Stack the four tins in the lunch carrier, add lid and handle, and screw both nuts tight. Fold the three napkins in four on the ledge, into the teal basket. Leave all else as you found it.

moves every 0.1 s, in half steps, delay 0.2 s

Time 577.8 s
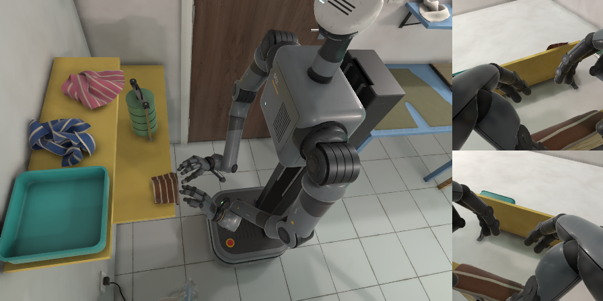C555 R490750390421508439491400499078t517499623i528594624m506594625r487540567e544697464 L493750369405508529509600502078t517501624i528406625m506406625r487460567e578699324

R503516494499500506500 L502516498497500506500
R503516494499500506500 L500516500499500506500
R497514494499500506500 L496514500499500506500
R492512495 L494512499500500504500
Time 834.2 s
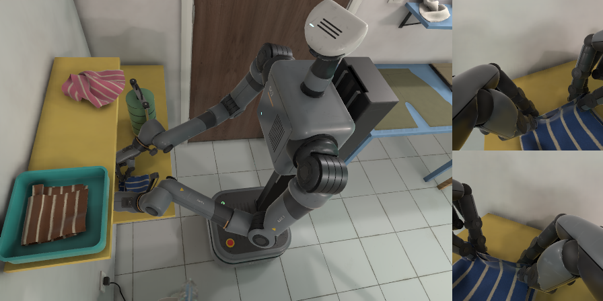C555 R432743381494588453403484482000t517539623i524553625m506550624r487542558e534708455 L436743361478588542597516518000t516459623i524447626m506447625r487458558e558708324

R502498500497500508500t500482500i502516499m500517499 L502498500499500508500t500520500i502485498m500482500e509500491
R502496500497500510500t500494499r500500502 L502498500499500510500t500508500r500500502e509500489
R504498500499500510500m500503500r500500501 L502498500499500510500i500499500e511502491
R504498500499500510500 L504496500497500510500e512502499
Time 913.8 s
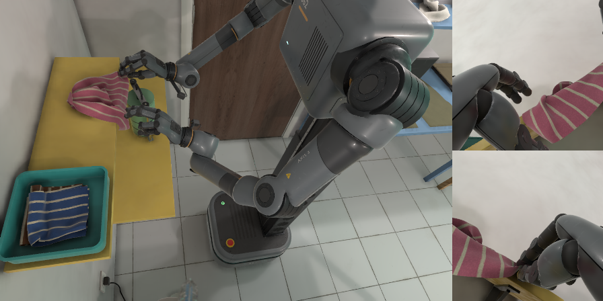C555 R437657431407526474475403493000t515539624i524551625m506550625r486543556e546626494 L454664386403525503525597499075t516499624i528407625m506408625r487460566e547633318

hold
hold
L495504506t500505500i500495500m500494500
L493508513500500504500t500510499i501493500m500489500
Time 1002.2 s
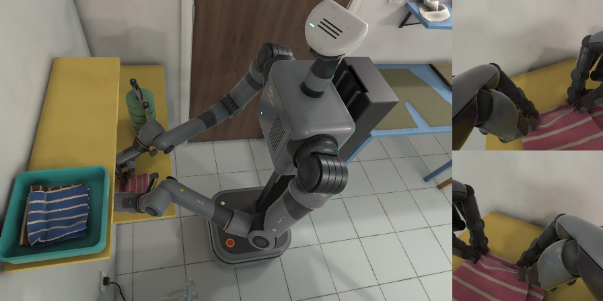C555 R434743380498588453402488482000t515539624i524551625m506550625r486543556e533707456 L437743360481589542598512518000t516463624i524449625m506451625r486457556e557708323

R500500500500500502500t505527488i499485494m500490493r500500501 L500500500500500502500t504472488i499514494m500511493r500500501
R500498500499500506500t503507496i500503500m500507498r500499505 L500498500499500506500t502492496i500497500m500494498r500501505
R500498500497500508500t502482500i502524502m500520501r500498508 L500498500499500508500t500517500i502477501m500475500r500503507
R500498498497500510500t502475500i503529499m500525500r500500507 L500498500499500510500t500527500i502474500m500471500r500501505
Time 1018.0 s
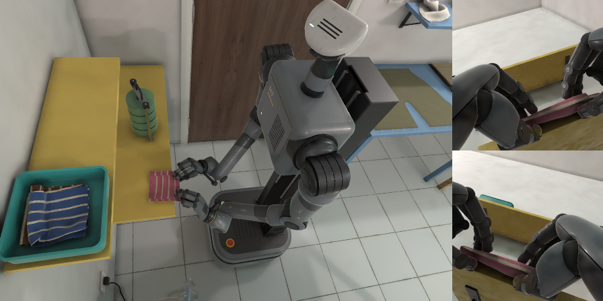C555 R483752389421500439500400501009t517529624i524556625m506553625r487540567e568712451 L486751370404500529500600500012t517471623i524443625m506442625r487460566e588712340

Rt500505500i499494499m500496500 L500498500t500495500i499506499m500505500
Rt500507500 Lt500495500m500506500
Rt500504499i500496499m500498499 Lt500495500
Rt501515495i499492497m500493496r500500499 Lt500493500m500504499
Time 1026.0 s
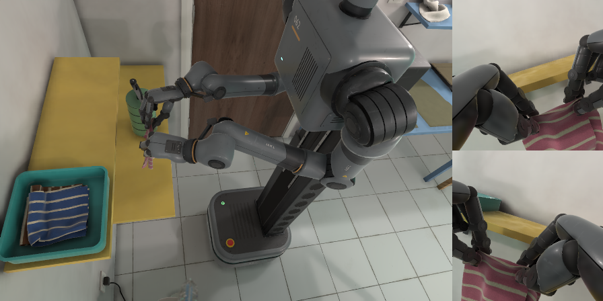C555 R463660385465577447415450484000t517535624i524551625m506548625r486543556e582650446 L466660367448577537585550515000t516465624i524450625m506452625r486457556e599650350

R500470500e502458502 L500470500e504458498
R502480500e502468502 L500480498e504468498
R502488500e502484500 L500488498e502484500
L500496500e502496500
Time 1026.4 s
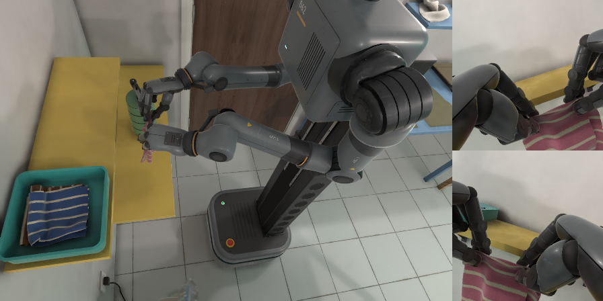C555 R463653385465577447415450484000t517535624i524551625m506548625r486543556e582641446 L466652367448577537585550515000t516465624i524450625m506452625r486457556e599641350

hold
hold
hold
hold
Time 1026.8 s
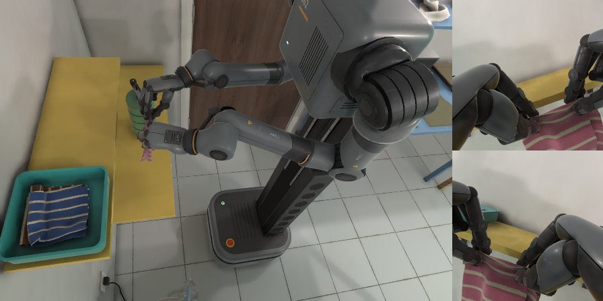C555 R463652385465577447415450484000t517535624i524551625m506548625r486543556e582641446 L466652367448577537585550515000t516465624i524450625m506452625r486457556e599641350

hold
hold
hold
R501484494e492504503 L501484492e498504480
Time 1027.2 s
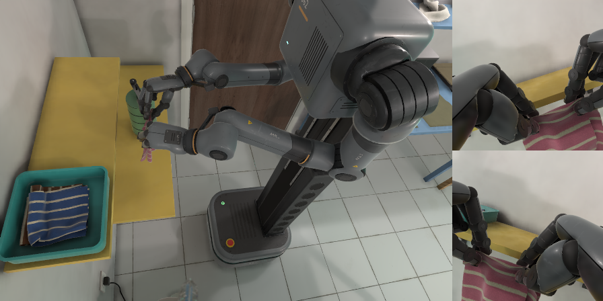C555 R463652385465577447415450484000t517535624i524551625m506548625r486543556e582641446 L466652367448577537585550515000t516465624i524450625m506452625r486457556e599641350

R501468486500500498500e485506509 L501468486e494508461
R502462482e479506512 L502460482500500498500e491506451
R502462482500500498500e477506514 L502460482e489504449
R502460482500500498500e475506514 L502460482500500498500e487504446
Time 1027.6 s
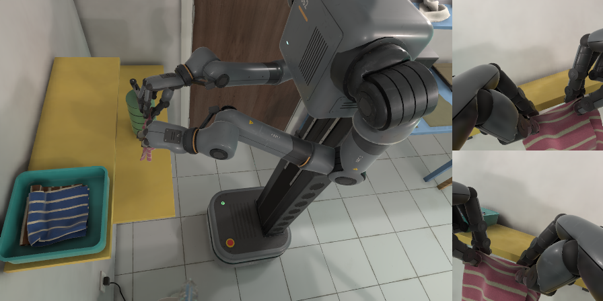C555 R463648384465578447414451484000t517535624i524551625m506548625r486543556e579642448 L466647365448577537585550515000t516465624i524450625m506452625r486457556e598642343

R502462484500500498500e470506515 L502460484e485502446
R502462484500500498500e468506517 L502462484500500498500e483500448
R502462484500500498500e464506517 L502462484500500498500e482500458
R502462484e460506516 L502462482500500498500
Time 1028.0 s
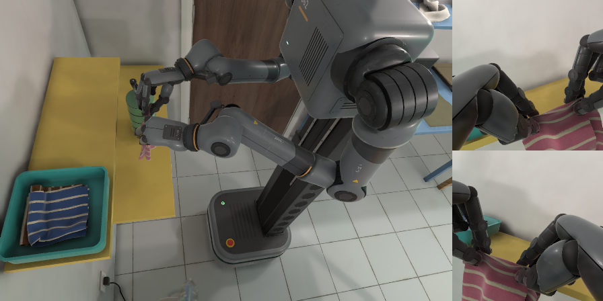C555 R464640380466578448414452484000t517535624i524551625m506548625r486543556e573643451 L467639361449578537586549516000t516465624i524450625m506452625r486457556e595642332

R502462484500500498500e458504516 L502462480500500498500
R500462476500500496500e451502511 L500462476500500498500
R499466472e447502507 L499464472500500496500
R499470468500498496500e445500505 L499468468
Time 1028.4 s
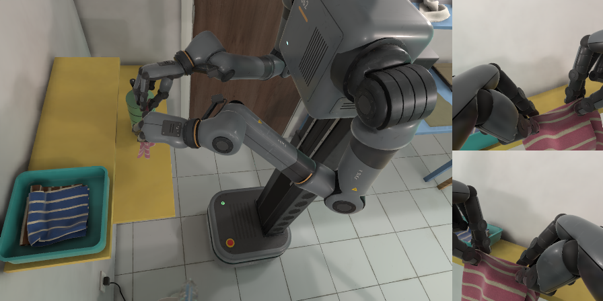C555 R464633377467578448413453484000t517535624i524551625m506548625r486543556e567644453 L467632358450579537587547516000t516465624i524450625m506452625r486457556e593643328

R499470468e441498502 L499466466500500496500
R499468468500500496500e440496502 L499468466500500496500
R499466468e436492500 L499466468
R499466468500500496500e436490498 L499466468500500496500
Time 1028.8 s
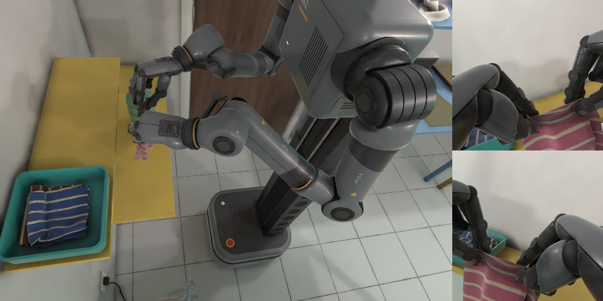C555 R464626370469580448412455484000t517535624i524551625m506548625r486543556e555644454 L467625351452580537588545516000t516465624i524450625m506452625r486457556e589642322

R499468468e434486495 L499468468
R498474462500500496500e437484492 L500474462
R498482458e441482488 L500480456500500498500
R501484454e443480486 L501484452500500496500
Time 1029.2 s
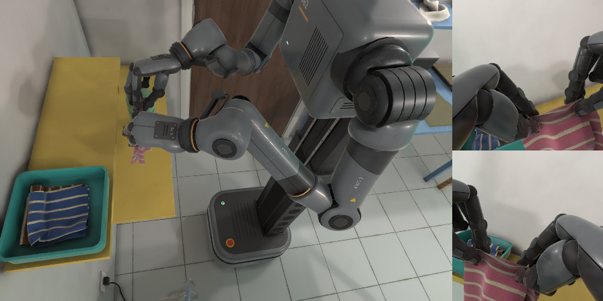C555 R464619363471580448411457484000t517536624i524551625m506548625r486543556e541642453 L467618344454581538589543516000t516465624i524450625m506452625r486457556e584641316

R501484454502500498500e443478484 L501484452
R501482454e443474482 L501482452500500498500
R501484454500500498500e445472483 L501484454
R500484456500500496500e446472481 L501484454500500498500
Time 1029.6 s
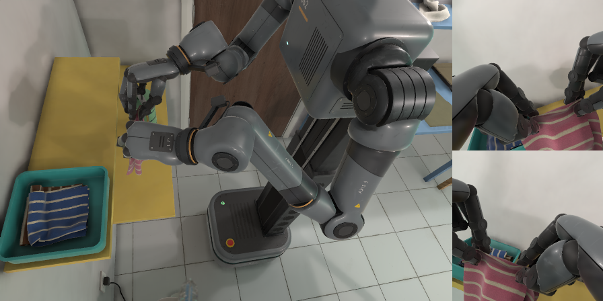C555 R464614352473581449410459484000t517536624i524551625m506548625r486543556e526636449 L468614333456581538590541516000t516465624i524450625m506452625r486457556e583638309

R500484456e448470479 L499484454500500496500
R498488456500498498500e452468481 L496488455
R494494457500498496500e455466485 L496494457500500498500
R494496461e457464484 L496498457500500496500
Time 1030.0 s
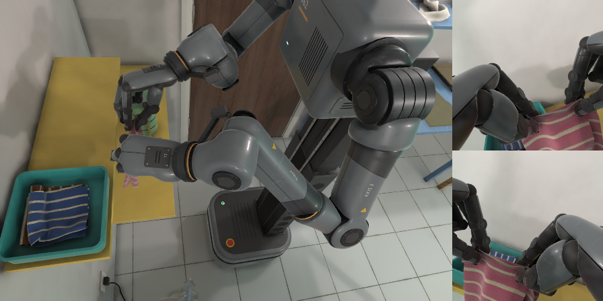C555 R464611342474582449409461483000t517536624i524551625m506548625r486543556e515630444 L467611323458582538591539516000t516465624i524450625m506452625r486457556e581636304

R494498461500500498500e459464484 L494496457
R494498459500500498500e460462482 L494496457500500498500
R492498461500500496500e464462480 L494498461500500496500
R485504470501500492500e465462486 L485506468503498492500
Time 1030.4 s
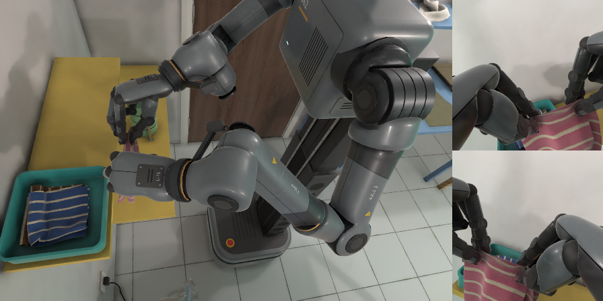C555 R463611333476583449409463483000t517536624i524551625m506548625r486543556e506622440 L466610314459583539591537516000t516465624i524450625m506452625r486457556e580634301

R476512478501500488500e469464493 L476512476503500488500
R470516483501500486500e477470492 L470516481501500486500
R471514485501500486500e483474490 L471514485501500488500
R483508492e488484495 L483508490501500492500
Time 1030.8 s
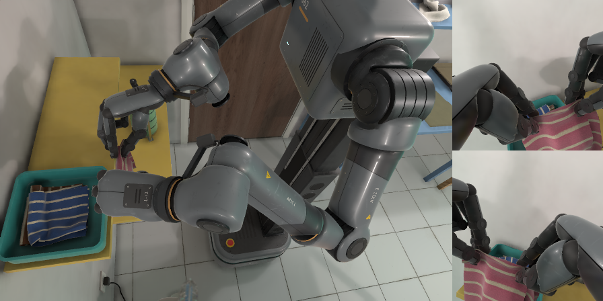C555 R461612327480584450407468483000t517536624i524551625m506548625r486543556e501616438 L464612308464584540593532517000t516465624i524450625m506452625r486457556e577632298

R494502497 L496502496
hold
hold
hold
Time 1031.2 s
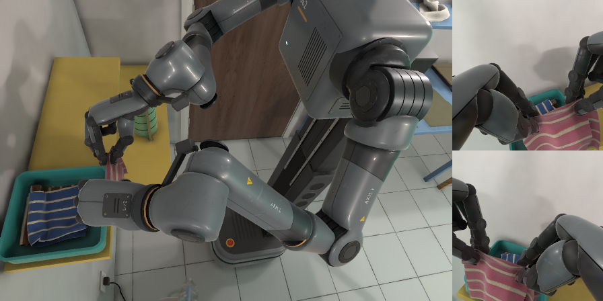C555 R456614324485586451405474482000t517536624i524551625m506548625r486543556e498612437 L460614305469586540595526517000t516465624i524450625m506452625r486457556e572630295

hold
R490508499500500496500 L490506499500500496500
R484514498501500492500 L482512496501500494500
R480514498501500492500 L480514496503500492500
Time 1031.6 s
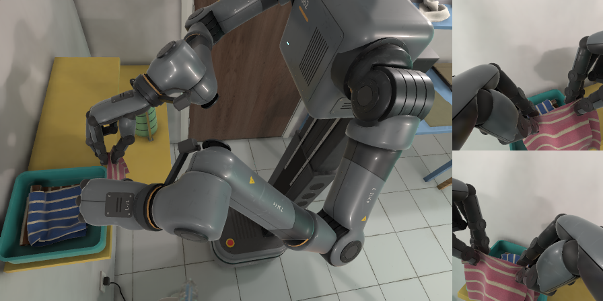C555 R457614324485586451405474482000t517536624i524551625m506548625r486543556e498612437 L460614306469586540595526517000t516465624i524450625m506452625r486457556e572630296

R480514498501500492500 L482516496503500492500
R480516496501500492500e492486497 L482516496501500492500
R482514496501500492500e488482499 L482514496501500492500
R480514498503500492500e486480501 L480514496501500492500
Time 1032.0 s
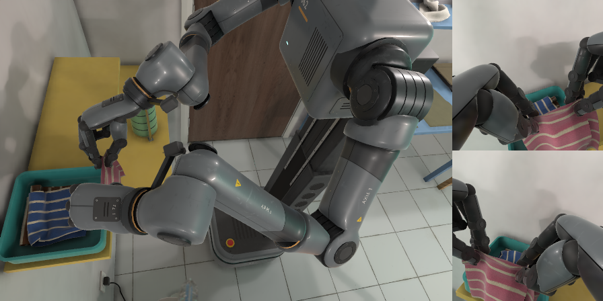C555 R453617324490587452404480482000t517536624i524551625m506548625r486543556e498612435 L456617305474587542596521518000t516465624i524450625m506452625r486457556e569629295

R480514498503500492500e488482499 L480514496501500492500
R478510498501500492500e490484495 L478512496501500492500
R476508498501500490500 L476508496501500490500
R476506498501500490500 L476506496501500490500
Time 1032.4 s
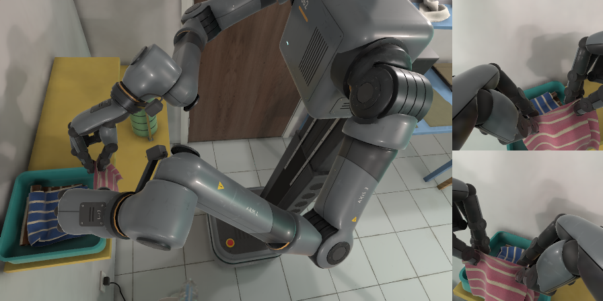C555 R449621323496588453403486482000t517536624i524551625m506548625r486543556e495607435 L452621304480588542597514518000t516465624i524450625m506452625r486457556e563626294

R476506498501500490500 L478506496503500492500
R476508498501500492500e491482491 L478508496503498492500
R478508498501500492500e487476493 L476508496501498492500
R480512498501500492500e488478495 L478510498501500492500
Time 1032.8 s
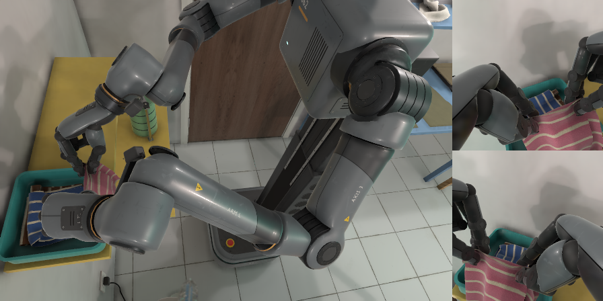C555 R444623322503589454402494482000t517536624i524551625m506548625r486543556e494604432 L447622303486589544598507518000t516465624i524450625m506452625r486457556e557624293

R482514498501500494500e492484495 L482514498501500492500
R482514498501500494500e497488494 L484516498501500494500
R484514498501500494500 L486516499501500494500
R486516499503500494500 L486514497501500494500
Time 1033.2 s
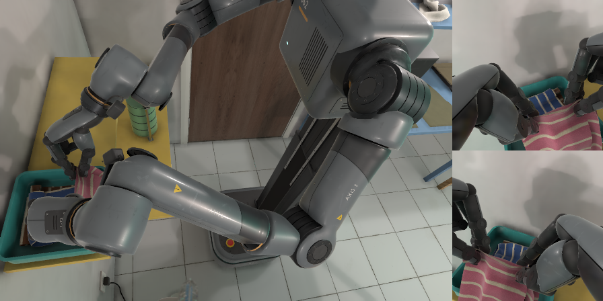C555 R440625321507589455402498481000t517536624i524551625m506548625r486543556e492601432 L443625302490589544598501518000t516465624i524450625m506452625r486457556e553622293

R486516499503502494500 L484514496501500494500
R482514498500502496500 L484514498500500496500
R482514498500500496500t503531486 L484516498
R482514498 L482516498500500498500
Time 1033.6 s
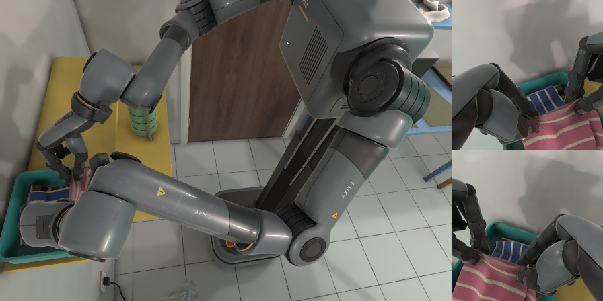C555 R437629320512589456402504482000t517536624i524551625m506548625r486543556e492599428 L440628302495589545598496518000t516465624i524450625m506452625r486457556e548620293

R484514498500500498500 L482514496500500496500
R484516498500500498500 L484514496
R482514498500500498500 L484514496500500498500
R482512498500500498500 L484512496
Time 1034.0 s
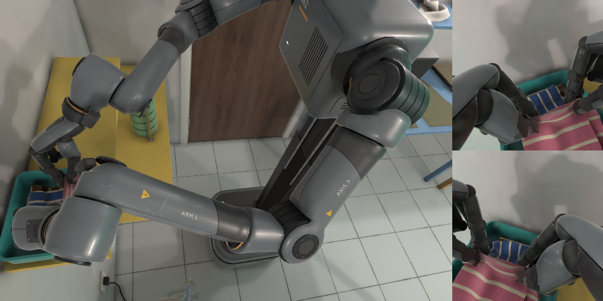C555 R433632320514589456402506482000t517536624i524551625m506548625r486543556e493598426 L436632301497589545598494518000t516465624i524450625m506452625r486457556e545619294

R484510498 L484510498
R484510498 L484510498
R484510498 L484510498
R484510498 L484510496
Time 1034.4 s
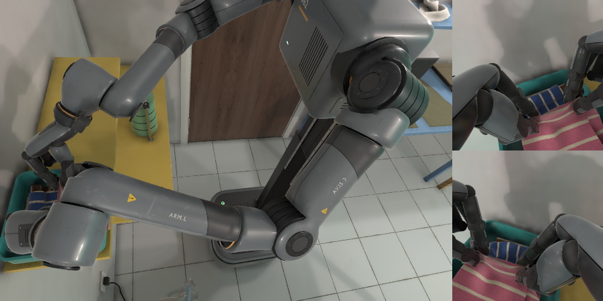C555 R430635319515589456402507481000t517536624i524551625m506548625r486543556e493597423 L433634300498589545598493518000t516465624i524450625m506452625r486457556e543618295

R484510498 L484510496
R484508498 L484508498
R486506499 L486508499
R488506499 L488506497
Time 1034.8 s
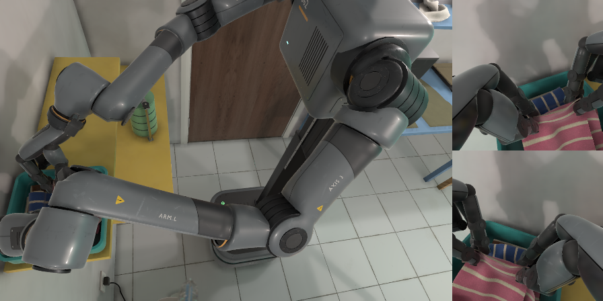C555 R426638318515589456402507481000t517536624i524551625m506548625r486543556e494596419 L429637300498589545598493518000t516465624i524450625m506452625r486457556e539616296

R490506499 L490504497
R494502499 L494502499
hold
L500500500
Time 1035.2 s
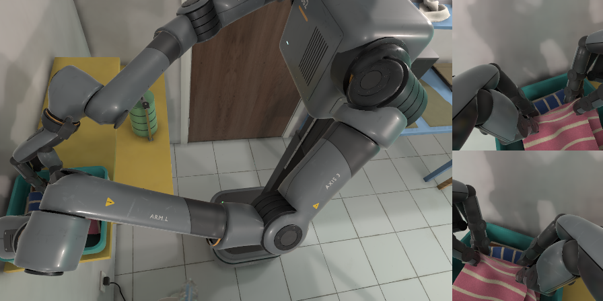C555 R423639318515589456402507482000t517536624i524551625m506548625r486543556e495595417 L426638299498589545598493518000t516465624i524450625m506452625r486457556e537615297

hold
R500500502
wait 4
R498502500 L498502500
R494504499 L494504499
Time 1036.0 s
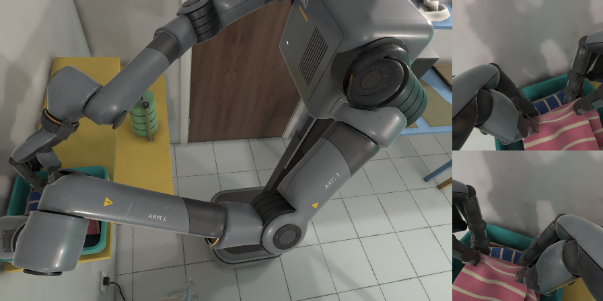C555 R423639318515589456402507482000t517536624i524551625m506548625r486543556e495595417 L426639299497589545598494518000t516465624i524450625m506452625r486457556e537615297

R492504499 L492504499
R490506499 L492506499
R490508499 L490508499
R490506499 L490508499
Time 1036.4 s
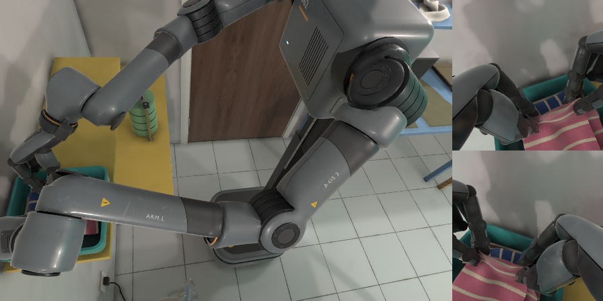C555 R422640318515589456402507481000t517536624i524551625m506548625r486543556e495594415 L425639299497589545598494518000t516465624i524450625m506452625r486457556e536615297

R494502499
L498500500
hold
hold
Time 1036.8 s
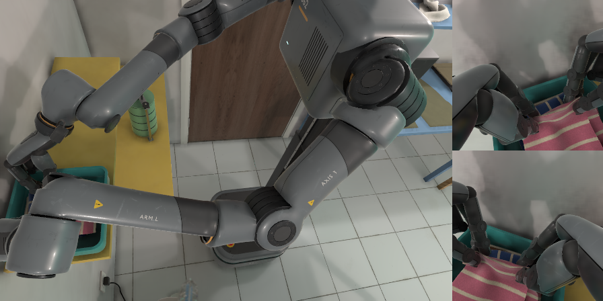C555 R420641317515589456402507482000t517536624i524551625m506548625r486543556e496592413 L423641299498589545598493518000t516465624i524450625m506452625r486457556e535614298

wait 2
Rt503527489i499486494m500489493r500500501 L500498498t504471487i499514493m500511492r500500501
R500496502t501510496i500500499m500504498r500499504 L500496498t503488495i500499499m500496498r500501504
R500494502500500502500t500490500i502517500m500519500r500498508 L500494498t501509499i502482500m500482500r500500507
R498492502500500504500t499482500i502522499m500523500r500500507 L500492500500500504500t501518500i502479500m500480500r500502508
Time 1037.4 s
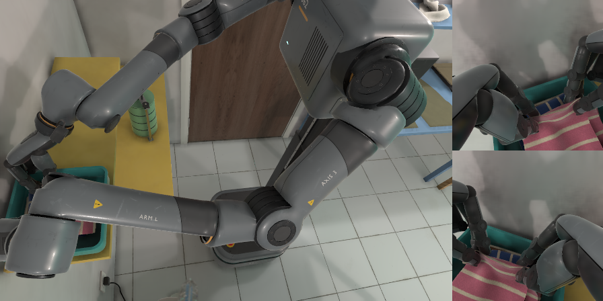C555 R420641317515589456402507481000t517536623i524552625m506550625r487542558e496593413 L423640298498589545598494518000t516464623i524448625m506450625r487458558e535614298

R500492502500500504500t499479501i502520499m500518500r500499505 L500490500t500521501m500482500r500502506
R502490498498500504500t499489500m500511500r500499503 L502490502500500504500t500512501i501489500m500488500
R502488498497500506500i500503500 L502488502500500504500t500504500
R502486500 L502488500499500506500i500498499
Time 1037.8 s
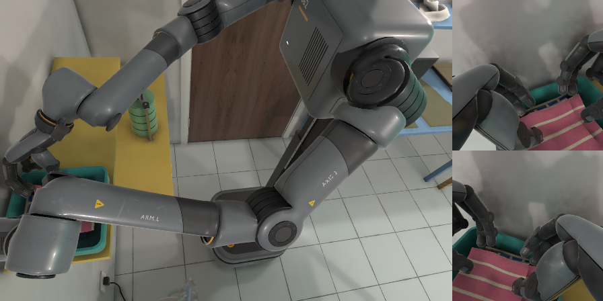C555 R420639317512589456402504482038t517519624i526575624m506573624r487541565e495593415 L423638298495589545598496518037t517481624i526427625m506428624r487460566e535614298

R504484502500500504500 L504484500t500499500
R506482503499500506500 L506482501500500504500
R508478501499500506500 L508476501499500506500
R512474501499500508500e490502523 L512474501499500508500
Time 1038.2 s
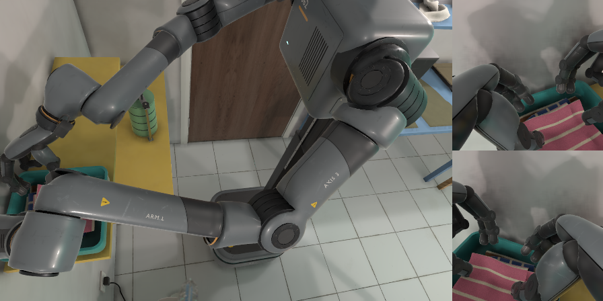C555 R420636318509589455402501482040t516518623i526575625m506575625r487540566e494594417 L423636298493589545598499518040t517482624i526425624m506425625r487460566e537615297

R514474503499500508500 L514474503499500508500
R514478505 L516478504499500506500
R514480503498500504500 L514478503499500506500
R514480503 L514480503500500504500
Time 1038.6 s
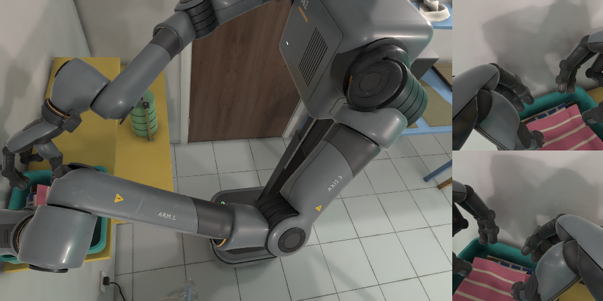C555 R423630318504589455402495482040t516518623i526575625m506575625r487540566e492595422 L426630299487589544598505518039t517481624i526425624m506425625r487460566e540617296

R518478504500500504500 L516478506500500504500
R520474506499500506500 L520474506500500504500
R521474506 L521474506500500504500
R521476506500500504500 L520474506500500504500
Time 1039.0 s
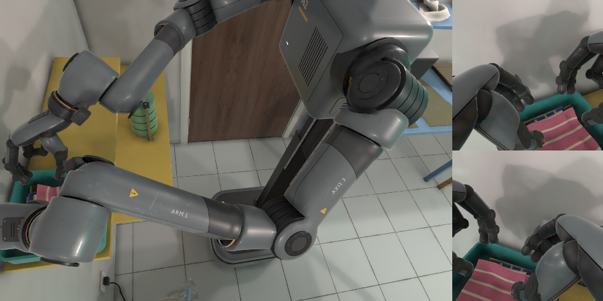C555 R426626319501589454402491482040t516518623i526575625m506575625r487540566e492597426 L429625300484589543598509518039t517481624i526425624m506425625r487460566e544618295

R512484503 L514484503
hold
R500500498
hold
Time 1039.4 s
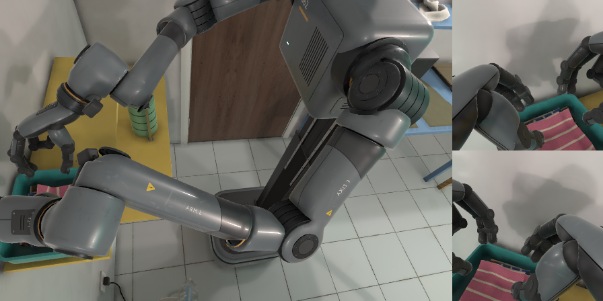C555 R429622320499589454402489482040t516518623i526575625m506575625r487540566e491597428 L432621301482589543598511518039t517481624i526425624m506425625r487460566e546619294

hold
hold
hold
R502496500 L502498502
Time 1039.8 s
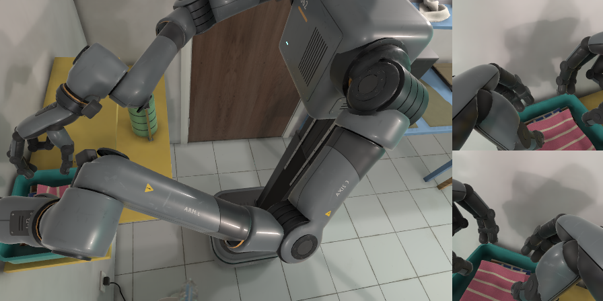C555 R428622320499589454402490482040t516518623i526575625m506575625r487540566e491597428 L432622301483588543598510518039t517481624i526425624m506425625r487460566e546619294

hold
hold
hold
R513494507500500502500t500495500i501506500m500505500 L514494503500500504500t500506500i500495501m500494500
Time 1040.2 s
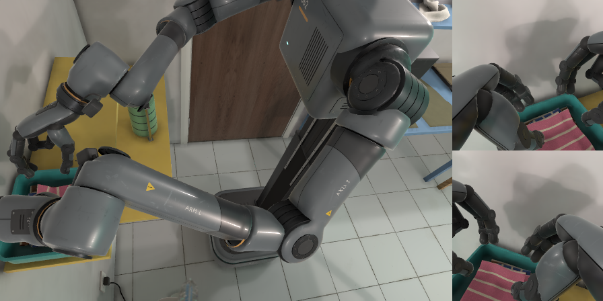C555 R429622320499589454402490482040t516518623i526575625m506575625r487540566e491597428 L432622301483589543598510518039t517481624i526425624m506425625r487460566e546619294

R529488515499500506500t500490500i501511500m500511500 L530488505497500506500t500511500i501489501m500489500
R534486517499500508500t500485500i501516500m500515500 L538484506497500508500t500516500i501485500m500484500
R537486516497500508500t500483500i502516500m500517500e499510530 L538482506499500508500t500518500i502483500m500483500
R535486516497500508500t501483500i502517500m500518500 L536486506499500508500t500515500i502483500m500483500
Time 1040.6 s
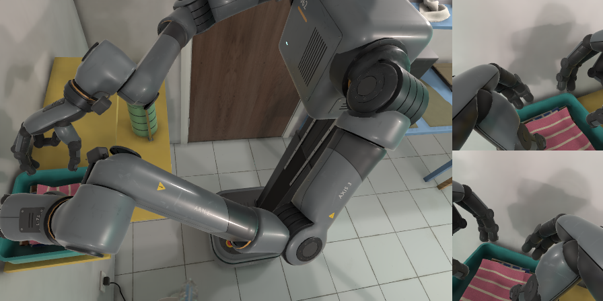C555 R433620322496588453403486482059t516509624i527585625m506585625r487540566e491600433 L437620302479588542597514518060t517491624i527415625m506415625r487460566e550622294

R533490515499498506500t501483499i501512500m500517500 L534488503499500506500t500516498i501487499m500484500
R531490515499498506500 L532488505499502506500
R531488513499500506500i500504499 L532488505499502506500i500496498
R533486515499500506500 L534486505499500508500i500497499
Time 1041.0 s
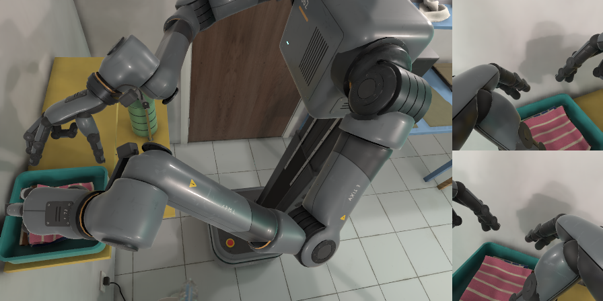C555 R440617325491587452404480482096t517489622i529603625m506606625r487540566e491602439 L444617303474587542596520518096t517511623i529397624m506394625r487460566e558625293

R535486516499500508500 L536486506497500508500
R532492519499500510500 L535492508497500508500
R530498523501500510500 L535498510497500510500
R530504525501500510500 L533502511497500510500
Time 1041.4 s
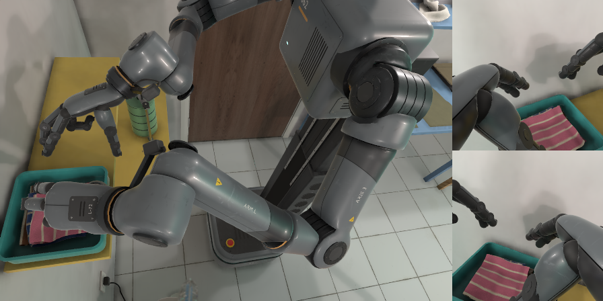C555 R447614329486586451405474483096t517487622i529606624m506607625r487540566e493605443 L451614304469586540595526518096t517513622i529394623m506393625r487460566e565627294

R530504525501500510500e507512531 L531500511497500510500
R530504525499500510500e507510531 L531500511497500510500
R529502527499502510500 L533502511497500510500
R531502527501500512500 L533502511497500512500
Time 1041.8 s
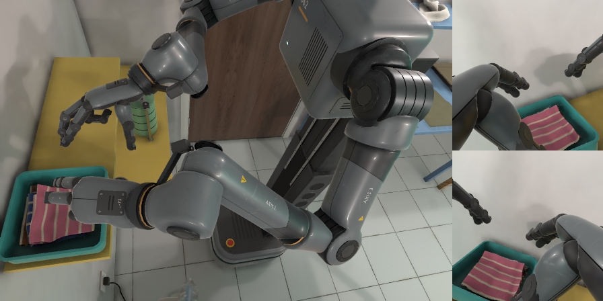C555 R453615335479584451407467483096t517487622i529606624m506607625r487540566e494608450 L458614306462585538593533517096t517513622i529394623m506393625r487460566e574631297

R532502525501500512500 L533500511497498512500
R532504525501500510500 L533500511495498510500
R529504527501500510500 L531502511497500510500
R523510528501502512500 L525512513497500512500
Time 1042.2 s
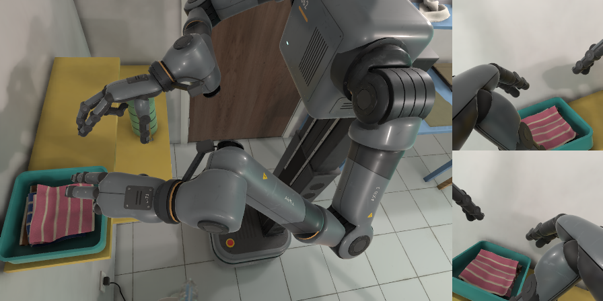C555 R459615341471582451410459484096t517487622i529606624m506607625r487540566e497611456 L465614309455582535589542517096t517513622i529394623m506393625r487460566e583634301

R519522532501502514500 L521520514495498512500
R517524534501502514500e516508538 L517524516495498512500
R517526536501502514500 L517524516495498514500
R517524536501502514500 L517524516495498514500
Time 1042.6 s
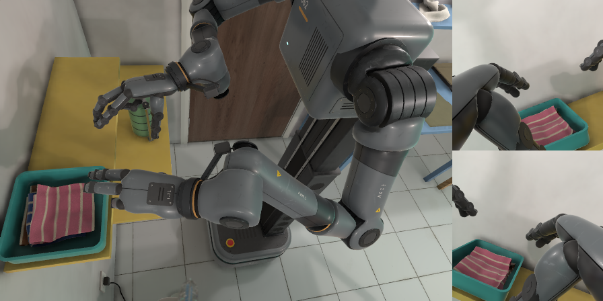C555 R463618347462579452415450485096t517487622i529606624m506607625r487540566e500613463 L469617312448579532585550516096t517513622i529394623m506393625r487460566e592636308

R517524534501500514500 L517524516495498514500
R517526534501500512500 L517526516495500514500
R515524532501502512500 L517524514495500512500
R508514519 L509514509497498508500
